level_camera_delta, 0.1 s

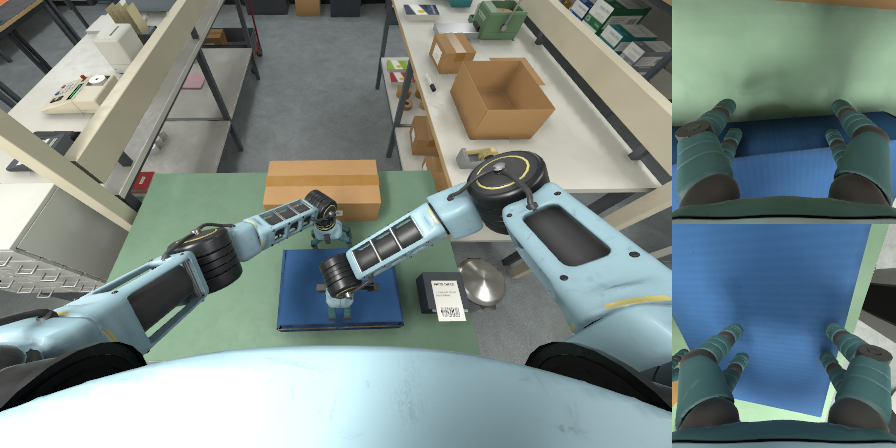R 8 682 160, 0 100 5, 2 5 -100, 85, tips 18 -51 131, 19 50 131, -19 50 131, -19 -50 131. L -10 748 354, 14 99 -1, 99 -14 2, 100, tips 19 58 131, 19 -58 131, -19 -58 131, -19 58 131. Base. Head 0 60. Camera 803, 0 87 50, 100 0 0

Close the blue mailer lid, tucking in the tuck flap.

R500509500500500500499t500500500m500500500r500500500 L500500500500500500499t500499500i500500500m500500500r500500501 B500500500 E499500
